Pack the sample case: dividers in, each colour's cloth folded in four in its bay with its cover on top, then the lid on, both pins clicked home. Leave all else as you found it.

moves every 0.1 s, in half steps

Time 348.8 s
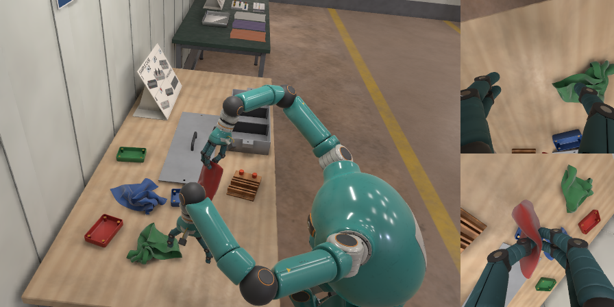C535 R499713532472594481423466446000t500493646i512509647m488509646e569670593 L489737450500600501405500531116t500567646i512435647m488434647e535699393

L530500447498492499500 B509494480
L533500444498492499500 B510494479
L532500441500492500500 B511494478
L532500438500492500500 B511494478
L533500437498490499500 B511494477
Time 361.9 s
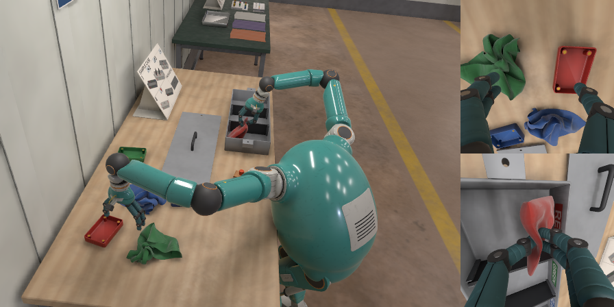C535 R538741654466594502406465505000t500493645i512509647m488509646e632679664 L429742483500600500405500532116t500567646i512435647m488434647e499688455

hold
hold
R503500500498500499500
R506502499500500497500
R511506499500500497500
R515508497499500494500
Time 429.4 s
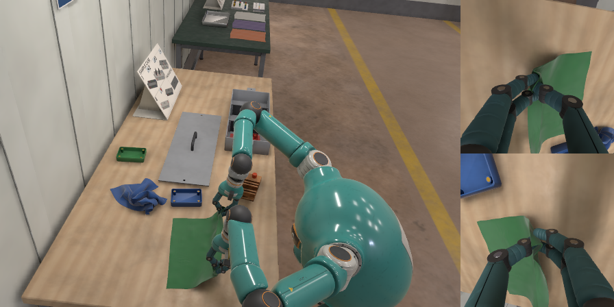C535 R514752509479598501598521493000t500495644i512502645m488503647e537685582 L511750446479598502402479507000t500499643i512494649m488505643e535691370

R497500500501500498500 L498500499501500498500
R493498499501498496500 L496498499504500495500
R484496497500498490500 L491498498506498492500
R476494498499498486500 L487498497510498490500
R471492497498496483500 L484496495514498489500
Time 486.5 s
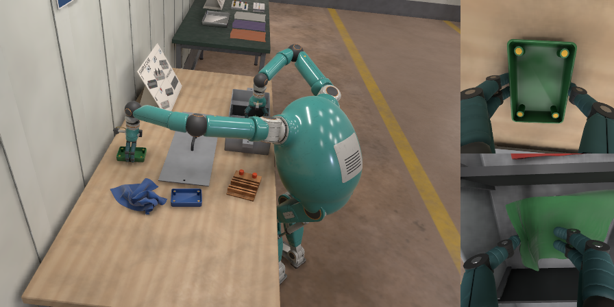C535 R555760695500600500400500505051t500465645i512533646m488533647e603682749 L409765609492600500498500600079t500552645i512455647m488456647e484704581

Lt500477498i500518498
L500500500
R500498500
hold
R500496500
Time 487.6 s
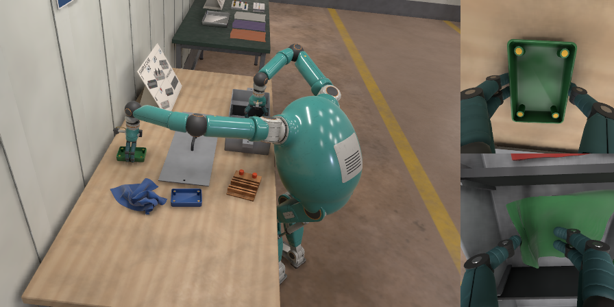C535 R555759695500600500400500505050t500466645i512533646m488533647e604682749 L409765609492600500498500600079t500552645i512456647m488456647e483704581

hold
hold
hold
Lm500519498
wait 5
R501490498e505486497 L500488500
R503478500 L502472501
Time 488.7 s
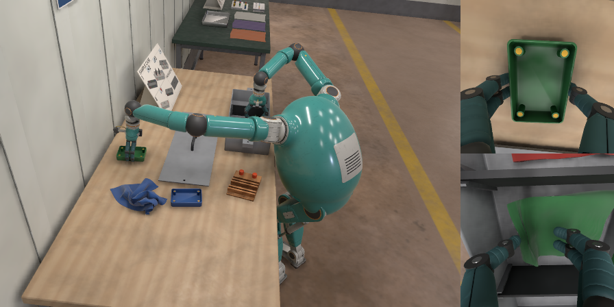C535 R555757695500600500400500505050t500466645i512533646m488533647e604681749 L409763609492600500498500600079t500552645i512456647m488456647e484703581

R508458499 L511446506
R516442500 L526430513
R516434500 L545432524
R513436500 L560446531
R511438506498496499500 L565452537
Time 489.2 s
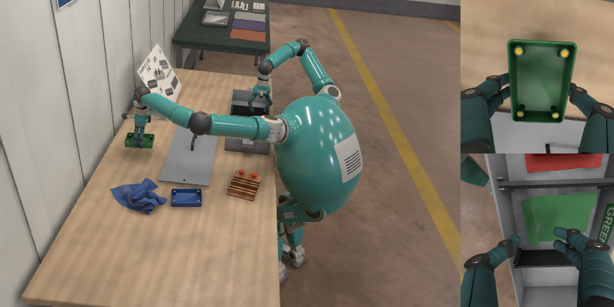C535 R559741695500600500400500505050t500466645i512533646m488533647e610674748 L420747615491600499498500600079t500552645i512456647m488456647e487697575

R509440518498492499500e532478502 L566454536
R511452534500486500500 L568454537
R513468544500480500500 L569456538
R511480550500476500500 L568464543
R510484552501476498500 L569472546501502498500
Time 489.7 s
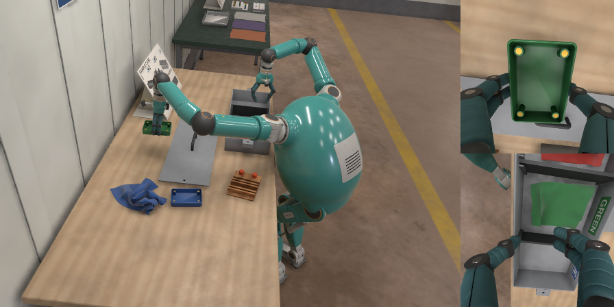C535 R561731706500600499401500487050t500466645i512533646m488533647e620673752 L439736626491600500498500600079t500552645i512456647m488456647e490694569

R510486552501478498500 L569484551
R511484550500478500500 L570492554501502498500
R511484550500476500500 L570496554
R510486552500476500500 L570496557500502500500
R509486549500478500500e529506508 L570498557e493490525
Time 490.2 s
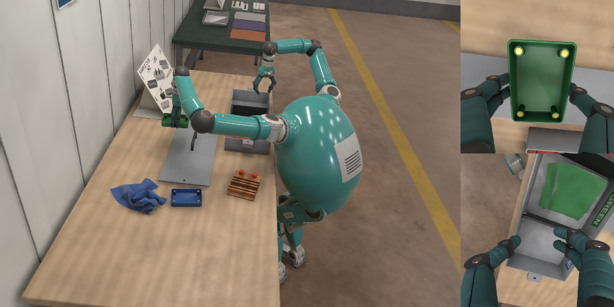C535 R564727720500600499406500466050t500466645i512533646m488533647e629676756 L458734641491600500500500600079t500552645i512456647m488456647e490693571

R511486547501478498500e529502506 L568498555500502497500
R510486544503476500500 L570496554501504498500
R509490543502476501500 L570496554
R508492540500478500500 L568498555501502498500
R508492538500478500500 L570498557500502497500
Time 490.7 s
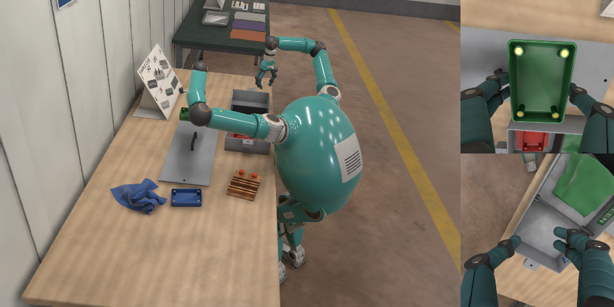C535 R567724732500600500416500446050t500466645i512533646m488533647e635678758 L477733656491600500502500600079t500552645i512456647m488456647e487691581

R507494536500478500500 L568498555
R508494535500478500500 L570496554500502500500
R508494535500476500500 L570496554e495484557
R509494533500476500500 L570496554501504498500e498482560
R509494533501478498500 L570498554e500486564
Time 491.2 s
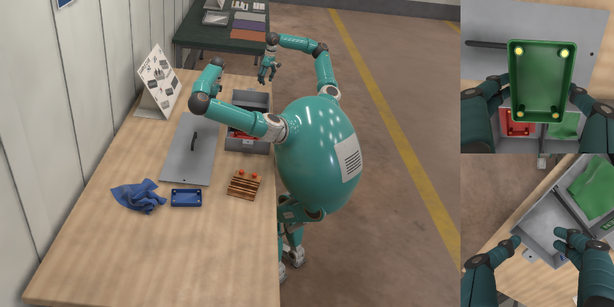C535 R569722742500600499430499429050t500466645i512533646m488533647e639681760 L496732671491600500504500600079t500552645i512456647m488456647e484688597

R506494533503478500500 L570500554
R506494533502476501500 L572500551
R508494535500476500500 L573500549
R508494535500478500500 L575502548
R508496535500478500500 L576502546e519486572
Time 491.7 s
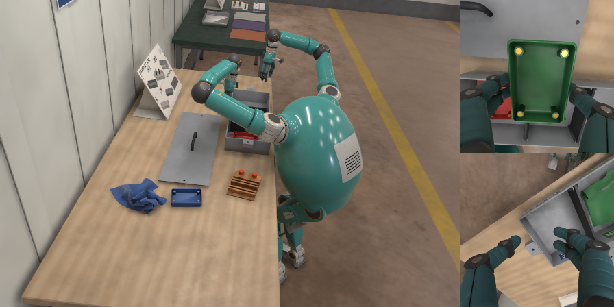C535 R571720752500600500447500415050t500466645i512533646m488533647e642683761 L517732685491600500505500600079t500552645i512456647m488456647e486685617

R508494535500478500500 L576502546e523484570
R508494532500478500500 L573502544e525486567
R505496522500482500500 L553502533
R503498513500490500500 L532502521
R501498506 L514500509
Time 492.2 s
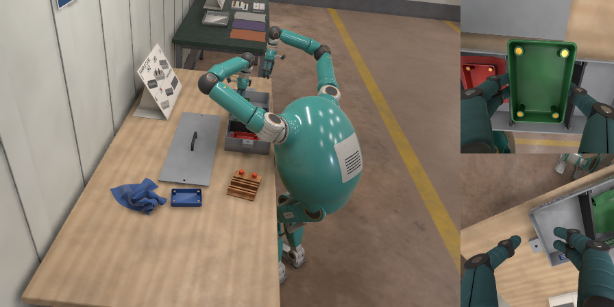C535 R573719758500600499461499408050t500466645i512533646m488533647e644684761 L531733694491600500505500600079t500552645i512456647m488456647e492682633

L504498501501502498500
L500498500
hold
L500500500
L504502501
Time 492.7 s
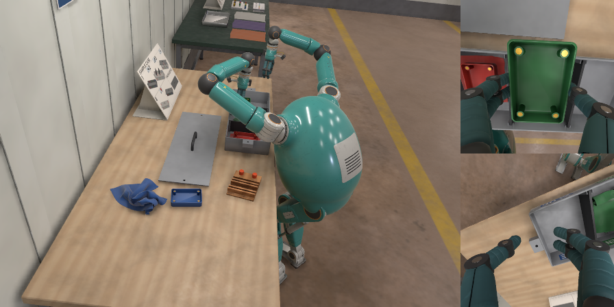C535 R573719758500600499461499408050t500466645i512533646m488533647e644684761 L532733694492600501505500600079t500552645i512456647m488456647e492682633

L509502502
L517504504
L526508506
L534510509500502500500
L535512511
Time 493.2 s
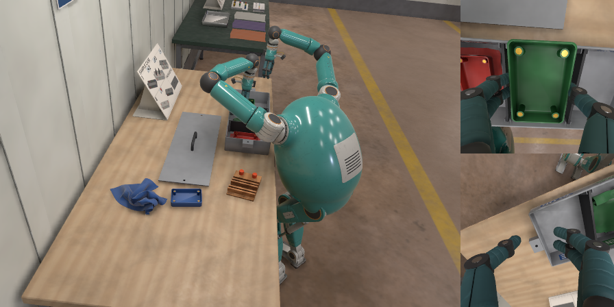C535 R573719758500600499461500408050t500466645i512533646m488533647e644684761 L538735696491600501506500600079t500552645i512456647m488456647e494682637

L536516509
L532522508
L525530505500502500500
L519536502
L512538502
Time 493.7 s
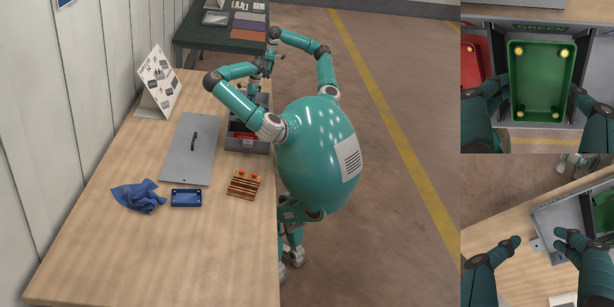C535 R573719758500600499461500408050t500466645i512533646m488533647e644684761 L545743697491600501507500600079t500552645i512456647m488456647e496684644

L507540501
L503540500
L502540501e498514506
L501540498e498516506
L501540498e499516507
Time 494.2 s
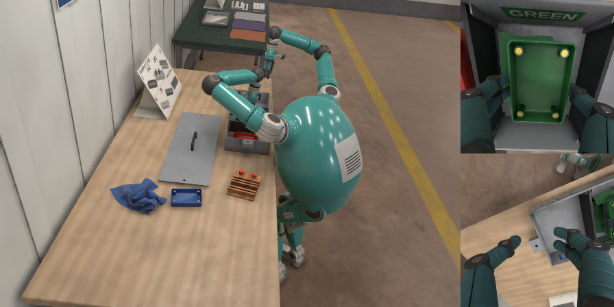C535 R573719758500600499461499408050t500466645i512533646m488533647e644684761 L546754697491600501507500600079t500552645i512456647m488456647e496689646

L503536500
L504530501
L503520500
L503512500
L501506498
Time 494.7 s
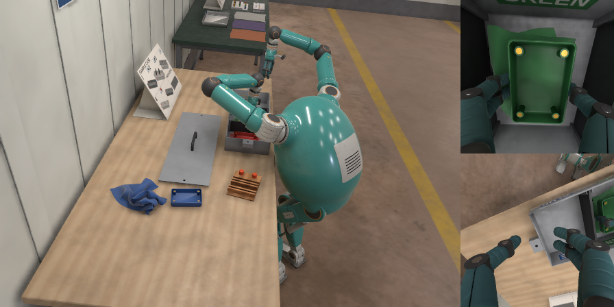C535 R573719758500600499461499408050t500466645i512533646m488533647e644684761 L547760697491600501507500600079t500552645i512456647m488456646e495693647

hold
hold
hold
hold
hold
L500504500
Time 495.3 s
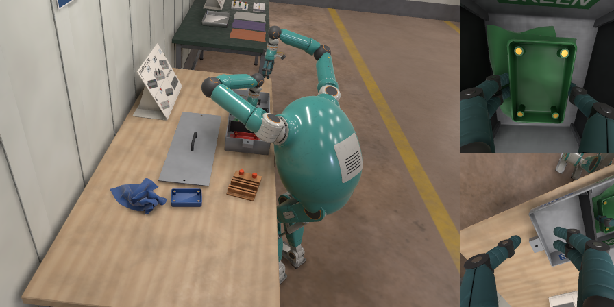C535 R573719758500600499461499408050t500466645i512533646m488533647e644684761 L547761697491600501507500600079t500552645i512456647m488456647e495693647

L498506499
L498506499
L498506499
L500506497
hold
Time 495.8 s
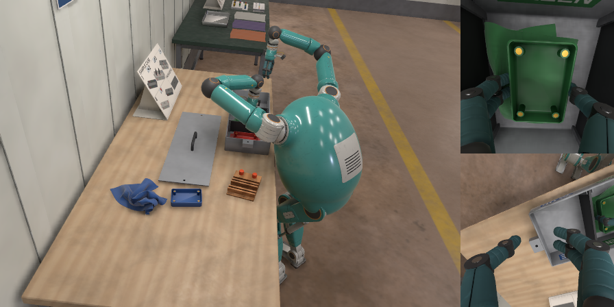C535 R573719758500600499461499408050t500466645i512533646m488533647e644684761 L547762697491600501507500600079t500552645i512456647m488456647e495694647

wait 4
Lt500479499i500516498m500517498
Lt500488500i500507500m500507500
Lt500499500i500495500m500495500
Lt500503500i500490500m500490500
Lt500504501i500490500m500489500
Lm500490500
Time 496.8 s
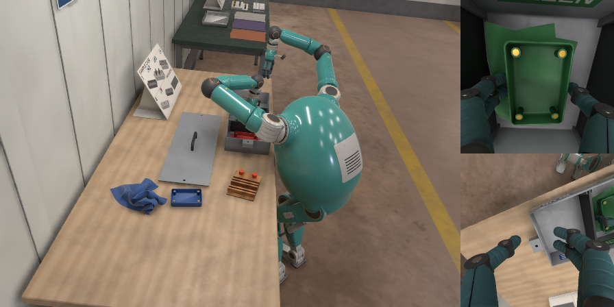C535 R573719758500600499461499408050t500466645i512533646m488533647e644684761 L547762697491600501507500600092t500556646i512446647m488447647e495694647

Lt500501500i500497500m500492500
Li500500499
hold
Lm500499499
Lm500500499
Lm500501499
Li500500501m500501500
Lm500502501
Lm500502501
hold
Lm500502500
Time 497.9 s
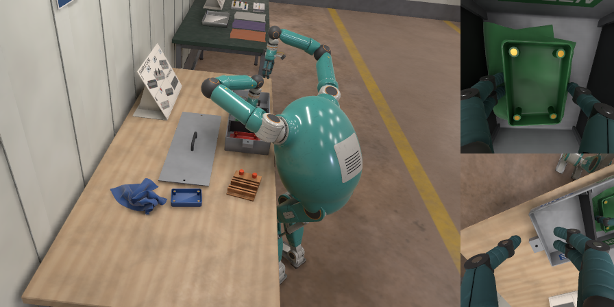C535 R573719758500600499461499408050t500466645i512533646m488533647e644684761 L547762697491600501507500600093t500555645i512446647m488444647e495694647

L500496500
L500490500
L499478502
L499464502
L500454500
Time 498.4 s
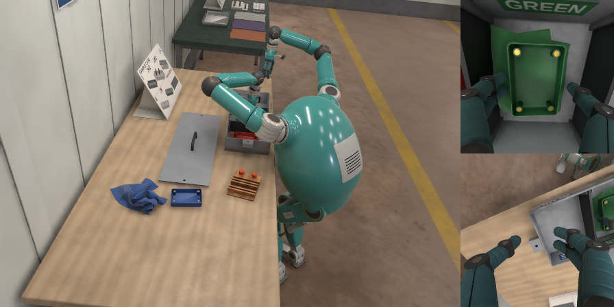C535 R573719758500600499461499408050t500466645i512533646m488533647e644684761 L546756697491600501507500600093t500556645i512446647m488445647e495691646

L497448500
L493450499
L488452498
L485452496
L483452496
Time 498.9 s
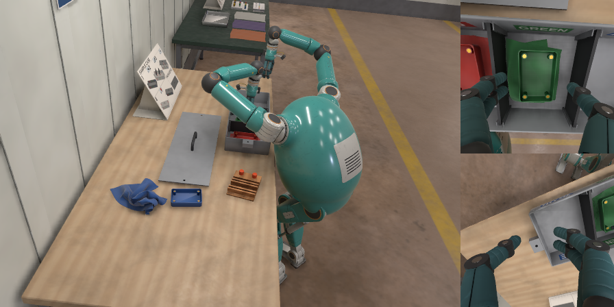C535 R573719758500600499461499408050t500466645i512533646m488533647e644684761 L544742696491600501507500600093t500556645i512446647m488445647e495685643

L484458497
L488472498
L496486499
hold
hold
hold
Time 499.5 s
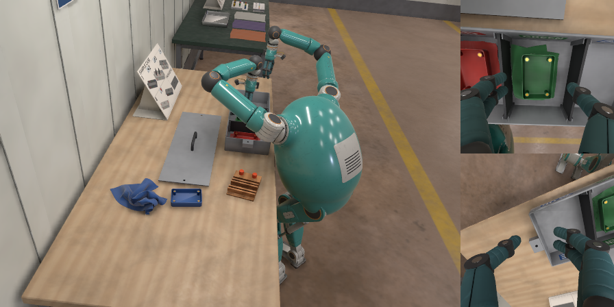C535 R573719758500600499461499408050t500466645i512533646m488533647e644684761 L542737696492600501507500600093t500556645i512446647m488445647e495683640

L488498493t500493500i500507500m500508500e496494486
L473496483t500489500i500511500m500512500
L448492468t500489500i500511500m500512500
L429490455t500493500i500511500m500512500
L418488449t500496500i500512500m500512500
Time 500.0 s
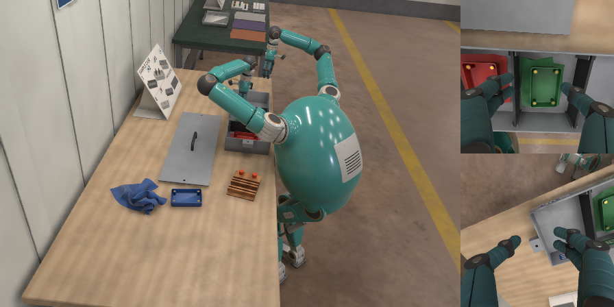C535 R573719758500600499461499408050t500466645i512533646m488533647e644684761 L531735690492600501507499600069t500544646i512457647m488459647e490683629

L418488449t500496500i500512500m500512500
L419486450t500494500i500511500m500506500e481504415
L419488447499500502500t500489500i500505500m500505500
L419490447t500488500i500504500m500504500
L419492447499504502500t500493499i500507499m500507499
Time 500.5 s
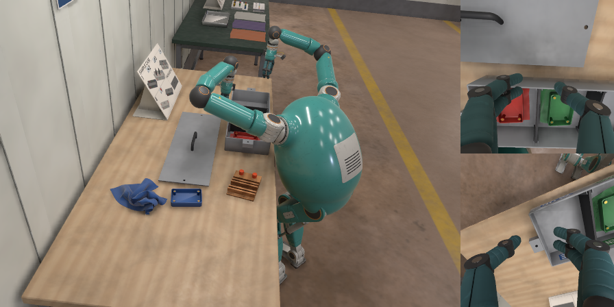C535 R573719758500600499461499408050t500466645i512533646m488533647e644684761 L509732675492600501507500600046t500533646i512470647m488470647e485686606

L420498446499510502500t500498500i500502500m500502500
L423504443499516502500t500493499i500505499m500505499
L424508441500518500500t500499500i500498500m500499500
L425510439500520500500e513508423
L425512439499520502500
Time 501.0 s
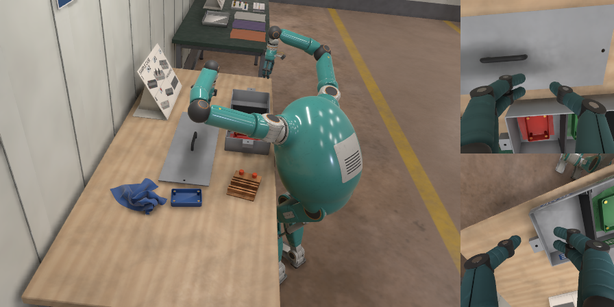C535 R573719758500600499461499408050t500466645i512533646m488533647e644684761 L487733659492600502522500598038t500528645i512473646m488474646e486690584

L427510441499520502500
L424510441499522502500
L424510441502522501500
L425510439500520500500
L425510439499520502500
